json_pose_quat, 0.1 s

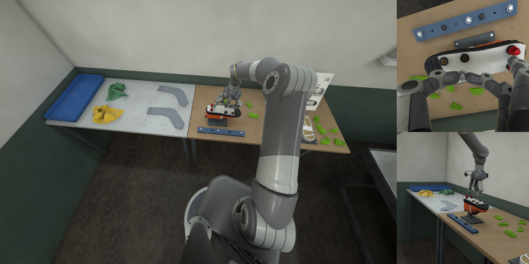R 658 284 198, -1 0 -100, -6 100 0, 11, tips 0 -19 157, 30 94 177, 0 15 159, -30 95 177. Camera 0 187 934, 44 23 -87, 45 -89 0
{"arm": {"position": [0.658, 0.284, 0.198], "rotation": [0.003, 0.031, -1.000, 0.001], "gripper": 0.011, "thumb": [0.000, -0.019, 0.157], "index": [0.030, 0.094, 0.177], "middle": [0.000, 0.015, 0.159], "ring": [-0.030, 0.095, 0.177]}}

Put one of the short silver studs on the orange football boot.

{"arm": {"position": [0.682, 0.303, 0.196], "rotation": [-0.001, -0.065, -0.998, -0.001], "gripper": 0.000, "thumb": [0.000, -0.011, 0.153], "middle": [0.000, 0.002, 0.152]}}
